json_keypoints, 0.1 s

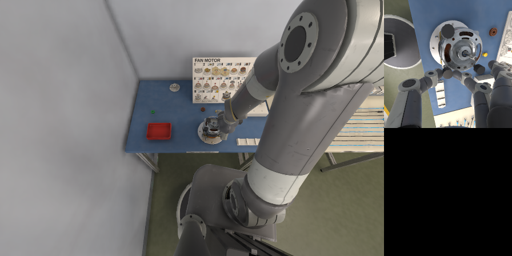R 415 85 141, 20 3 -98, 97 12 21, 21, tips 0 -24 176, 30 99 174, 0 20 178, -30 100 174. Base. Camera 3 170 874, 46 10 -88, 21 -98 0
{"arm": {"points": [390.4, 81.9, 258.1, 395.0, 83.1, 136.5, 434.5, 87.8, 144.8], "thumb": [0.0, -23.8, 175.8], "index": [30.3, 99.0, 173.5], "middle": [0.0, 20.1, 177.6], "ring": [-30.3, 99.6, 174.0]}, "base": [0.0, 0.0, 0.000]}

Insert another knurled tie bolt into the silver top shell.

{"arm": {"points": [400.6, 89.6, 258.2, 404.9, 89.1, 137.7, 429.1, 83.3, 141.2], "thumb": [0.0, -17.7, 174.2], "index": [30.3, 98.8, 173.9], "middle": [0.0, 13.6, 175.4], "ring": [-30.3, 99.2, 174.3]}}
